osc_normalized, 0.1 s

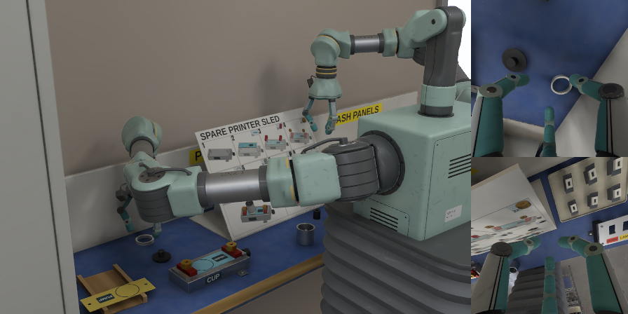R 527 -182 220, 0 0 -100, -70 -72 0, 35, tips 0 -25 146, 22 12 147, -22 13 147. L 543 392 56, -1 0 -100, 57 82 -1, 73, tips 0 44 147, 38 -23 147, -39 -22 147. Base. Camera -637 947 672, 78 -54 -32, -57 -82 -1

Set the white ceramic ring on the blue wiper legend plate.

[0.000, -0.003, 0.000, 0.000, 0.000, 0.000, 0.51, 0.000, 0.000, 0.000, 0.000, 0.000, 0.000, 0.000, 0.000, 0.000, 0.020, 0.004, -0.022, 0.003, 0.003, 0.035, -0.03, 0.000, 0.000, 0.000, 0.000, 0.000, 0.000, 0.000, 0.000, 0.000, 0.000, 0.000, 0.000]
